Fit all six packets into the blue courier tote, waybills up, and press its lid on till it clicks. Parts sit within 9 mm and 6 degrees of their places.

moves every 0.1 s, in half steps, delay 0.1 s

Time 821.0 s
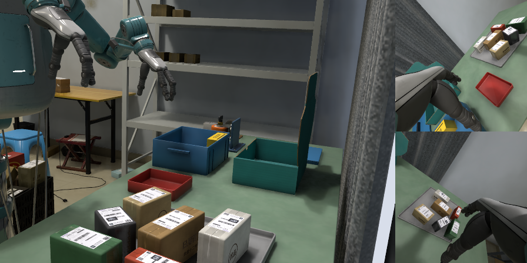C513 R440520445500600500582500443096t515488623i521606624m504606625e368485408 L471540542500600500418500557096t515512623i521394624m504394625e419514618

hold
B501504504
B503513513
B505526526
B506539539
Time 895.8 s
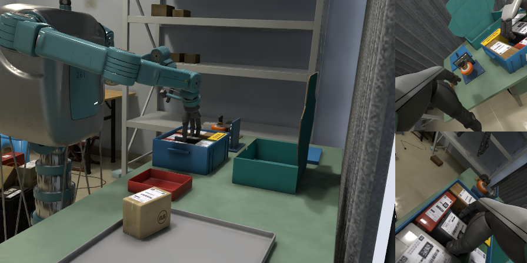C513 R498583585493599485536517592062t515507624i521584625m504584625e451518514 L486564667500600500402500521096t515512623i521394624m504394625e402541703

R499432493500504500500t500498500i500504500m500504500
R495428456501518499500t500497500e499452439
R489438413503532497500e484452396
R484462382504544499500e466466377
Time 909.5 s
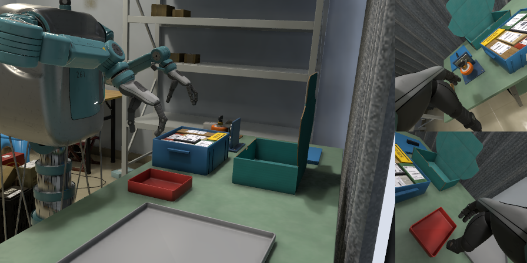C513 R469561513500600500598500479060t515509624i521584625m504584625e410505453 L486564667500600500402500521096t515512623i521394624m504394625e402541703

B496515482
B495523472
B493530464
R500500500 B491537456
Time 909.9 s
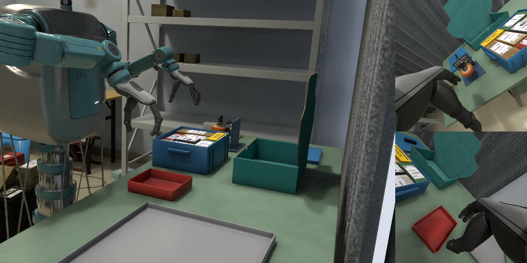C513 R465561514500600500597500475060t515509624i521584625m504584625e403505458 L490564667500600500403500526096t515512623i521394624m504394625e408541708

B490543447
B489549440
B489554435
B488558430
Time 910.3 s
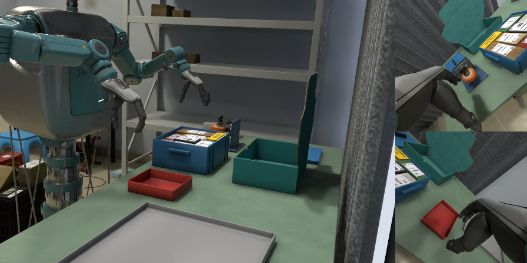C513 R453561520500600500592500460060t515509624i521584625m504584625e383505474 L501564667500600500408500540096t515512623i521394624m504394625e427541720

B488562425
B487564422
B487566420
B487567419
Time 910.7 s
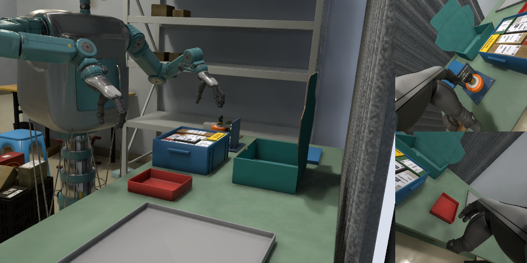C513 R439561531500600500580500440060t515509624i521584625m504584625e360505502 L518564664500600500420500560096t515512623i521394624m504394625e458541732

B487567419
B487565421
B487563424
B488560427
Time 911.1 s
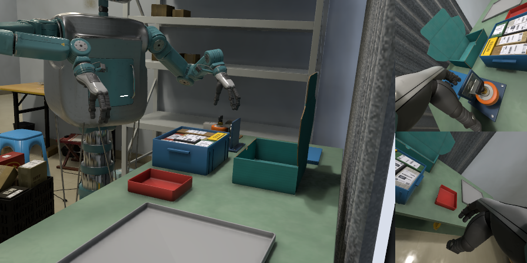C513 R426561548500600500563500423060t515509624i521584625m504584625e342505538 L535564657500600500437500577096t515512623i521394624m504394625e493541738

B488556431
B489552437
B490547444
B491540451
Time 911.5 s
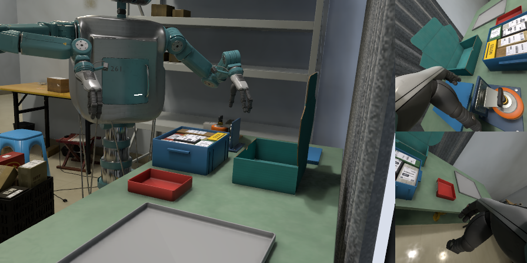C513 R418561563500600500546500411060t515509624i521584625m504584625e335505572 L548564647500600500454500589096t515512623i521394624m504394625e524541735

B492533459
B494526467
B495519476
B497512486
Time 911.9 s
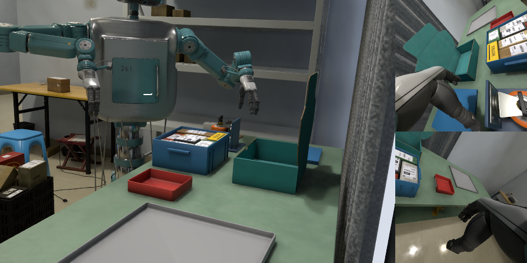C513 R415561574500600500534500406060t515509624i521584625m504584625e333505593 L555564640500600500466500594096t515512623i521394624m504394625e543541730

hold
hold
hold
hold
